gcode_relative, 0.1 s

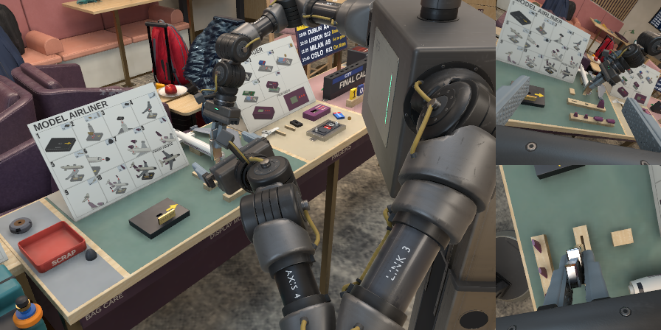R 523 -352 147, 22 26 -94, 77 -64 0, 13. L 440 54 346, 52 -84 -19, -78 -55 30, 110. Base. Camera 319 826 787, 8 -85 -52, -100 -7 -3

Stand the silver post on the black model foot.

T1 G91 G1 X13.8 Y18.5 Z1.2 A0.0 B0.1 C0.3 S0.0
